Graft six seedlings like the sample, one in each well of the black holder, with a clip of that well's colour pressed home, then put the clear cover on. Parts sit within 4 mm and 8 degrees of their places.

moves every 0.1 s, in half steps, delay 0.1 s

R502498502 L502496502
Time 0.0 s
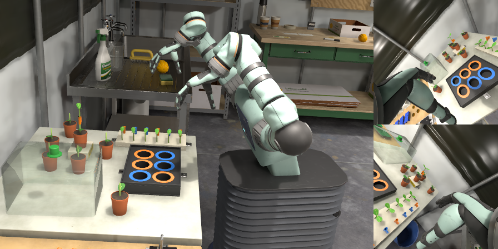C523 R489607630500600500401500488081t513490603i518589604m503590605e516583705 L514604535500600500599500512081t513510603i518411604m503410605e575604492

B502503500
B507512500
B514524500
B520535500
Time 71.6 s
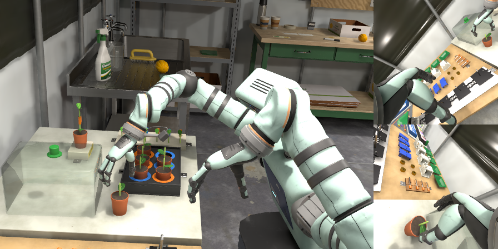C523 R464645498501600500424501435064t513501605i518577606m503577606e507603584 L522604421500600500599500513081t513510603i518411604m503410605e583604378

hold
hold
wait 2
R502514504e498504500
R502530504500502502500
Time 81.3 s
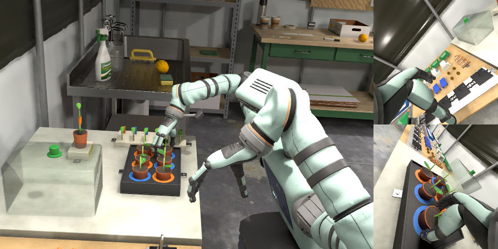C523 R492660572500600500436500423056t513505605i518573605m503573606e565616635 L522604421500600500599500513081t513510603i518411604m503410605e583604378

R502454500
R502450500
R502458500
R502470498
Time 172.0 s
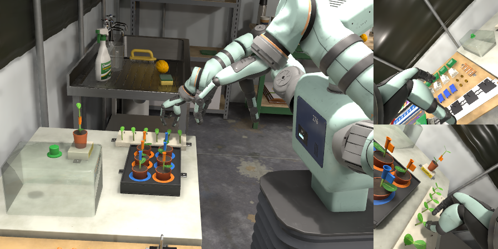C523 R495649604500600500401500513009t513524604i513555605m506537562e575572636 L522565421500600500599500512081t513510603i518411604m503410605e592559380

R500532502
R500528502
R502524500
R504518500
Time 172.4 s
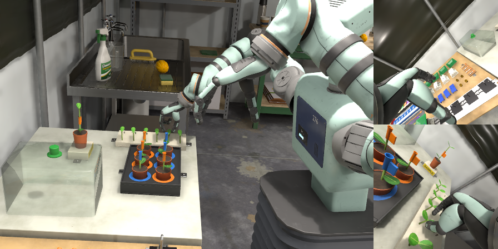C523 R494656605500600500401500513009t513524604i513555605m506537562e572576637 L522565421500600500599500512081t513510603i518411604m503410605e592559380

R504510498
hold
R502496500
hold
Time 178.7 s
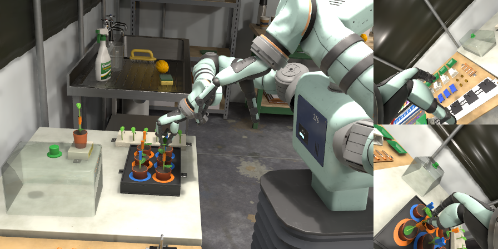C523 R493636537490600502401490506000t513532605i514546606m506537559e528594609 L522565421500600500599500512081t513510603i518411604m503410605e592559380

Rt500498500i500502500
Rt500497500i499503500
Rt500495500i499506500m500500501
Rt500494499i499507499m500500502
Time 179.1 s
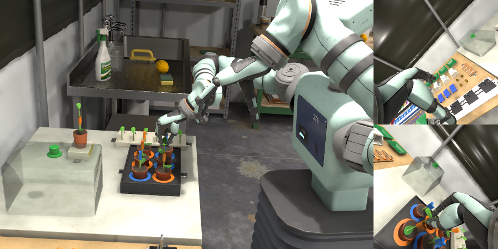C523 R493636537490600502401490506000t513530605i514547606m506537559e528594609 L522565421500600500599500512081t513510603i518411604m503410605e592559380

hold
Ri500503500
Rt500499500m500500501
hold
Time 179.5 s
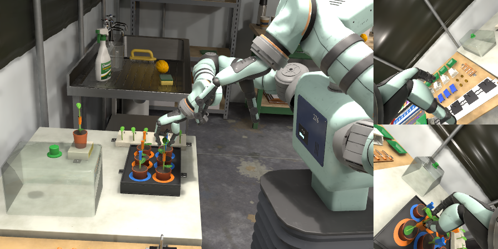C523 R493636536490600502401490506008t513525604i513554605m506537561e528594609 L522565421500600500599500512081t513510603i518411604m503410605e592559380

hold
hold
hold
hold
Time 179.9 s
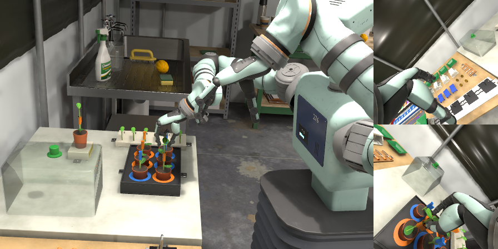C523 R493636536490600502401490506009t513524604i513554606m506537562e528594609 L522565421500600500599500512081t513510603i518411604m503410605e592559380

hold
hold
R502494502
R502472504
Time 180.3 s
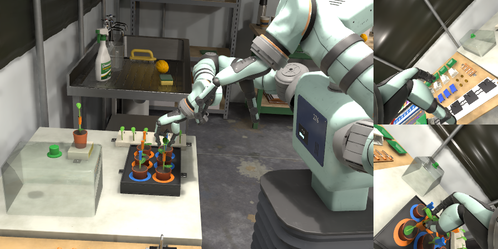C523 R493636537490600502401490506009t513524604i513554606m506537562e528594609 L522565421500600500599500512081t513510603i518411604m503410605e592559380

R499450512
R490450543
R480466576498502498500
R476494596498502496500
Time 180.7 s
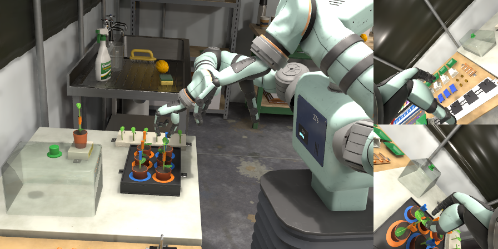C523 R491628541490600502401490506009t513524604i513554606m506537562e531588613 L522565420500600500599500512081t513510603i518411604m503410605e592559380

R473518604498502496500
R471530604498502496500
R470532601500502496500
R470532601500502496500
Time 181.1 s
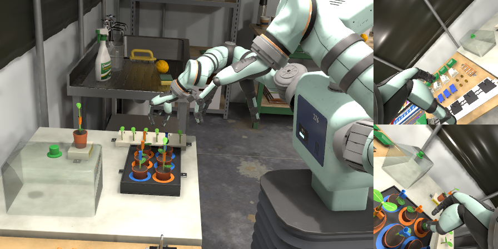C523 R486630560494600501400494508009t513524604i513554606m506537562e546587627 L522565421500600500599500512081t513510603i518411604m503410605e592559380

R472534600
R474534600498502496500
R474532600
R474534594500502498500
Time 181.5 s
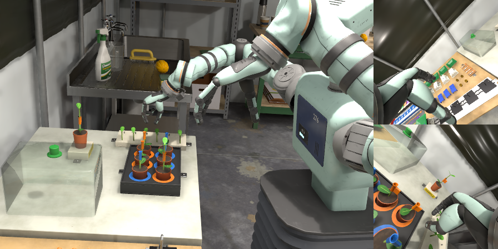C523 R479639585498600500400498509009t513524604i513554606m506537562e558585633 L522565421500600500599500512081t513510603i518411604m503410605e592559380

R478534582500502496500
R484530557500500498500
R493526529
R499514512
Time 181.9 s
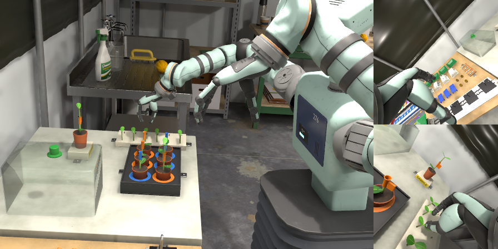C523 R474647603500600500400500510009t513524604i513554606m506537562e561585635 L522565421500600500599500512081t513510603i518411604m503410605e592559380

hold
hold
hold
hold
hold
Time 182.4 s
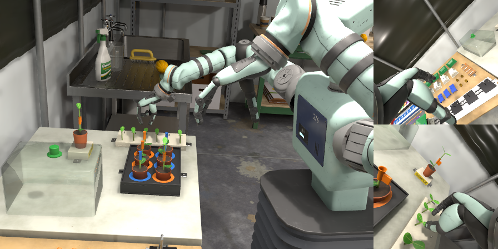C523 R473649605500600500400500510009t513524604i513554606m506537562e561586635 L522565421500600500599500512081t513510603i518411604m503410605e592559380

hold
hold
hold
R502496498
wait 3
R502512500
R500528500
R500532502
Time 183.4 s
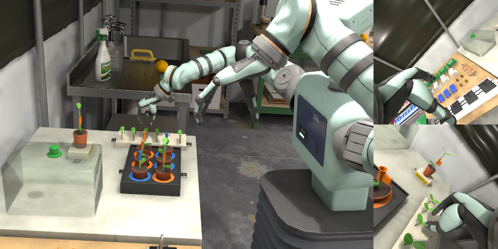C523 R473650604500600500400500510009t513524604i513554606m506537562e561587635 L522565421500600500599500512081t513510603i518411604m503410605e592559380

R502528502
R502524500
R502518500
R502510498
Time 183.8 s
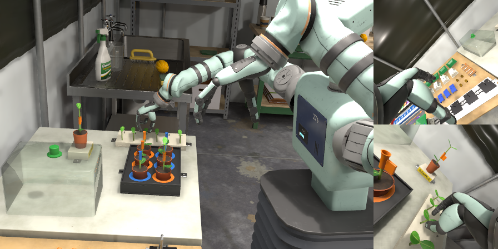C523 R473657605500600500400500510009t513524604i513554606m506537562e560591635 L522565421500600500599500512081t513510603i518411604m503410605e592559380

hold
hold
R502496500
Rt500503500i500496500
Rt500505500i500494500
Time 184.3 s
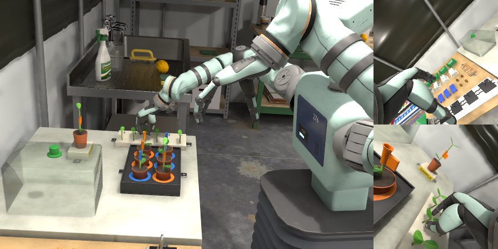C523 R473659604500600500400500510009t513524604i513554606m506537562e559592635 L522565421500600500599500512081t513510603i518411604m503410605e592559380

Rt500505500i501494500
Rt500505500i501493500
Rt500505500i501493500
Rt500504500i501494499
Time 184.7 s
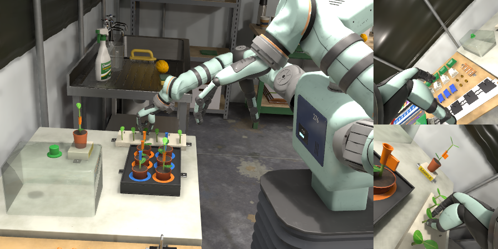C523 R473659605500600500400500510000t513530605i514547606m506537562e559592635 L522565421500600500599500512081t513510603i518411604m503410605e592559380

Rt500505500
Rt500503499i500496499
Rm500500499
Rm500500498
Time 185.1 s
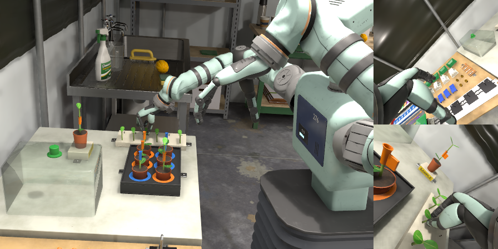C523 R473659605500600500400500510000t512530605i514543605m506537562e559592635 L522565421500600500599500512081t513510603i518411604m503410605e592559380

hold
R502494500
R502480500
R502462498
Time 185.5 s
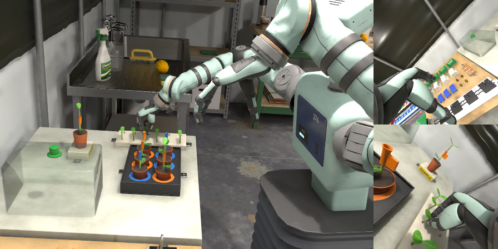C523 R473658605500600500400500510000t512530605i514543606m506537560e559592635 L522565421500600500599500512081t513510603i518411604m503410605e592559380

R503438494
R503418490
R503406472
R503404452
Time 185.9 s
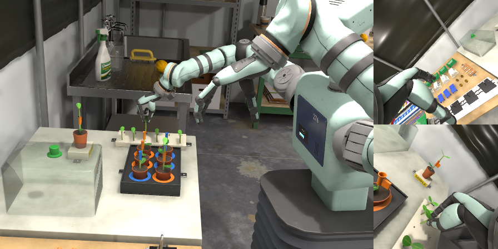C523 R473644603500600500400500510000t512530605i514543606m506537560e561586635 L522565421500600500599500512081t513510603i518411604m503410605e592559380

R505420430
R505440410
R504464398500498500500
R503480392
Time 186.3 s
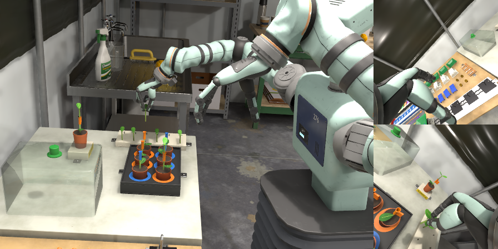C523 R473629586500600500400500509000t512530605i514543606m506537560e556583632 L522565421500600500599500512081t513510603i518411604m503410605e592559380

R505488390498498500500
R505492388
R505494388500498500500
R505494390500498500500e430506433
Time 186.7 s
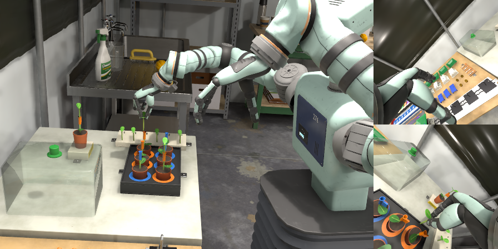C523 R474627564500600500400500508000t512530605i514543606m506537560e541588623 L522565421500600500599500512081t513510603i518411604m503410605e592559380

R504498396
R505502408498498500500
R504510436
R503516466
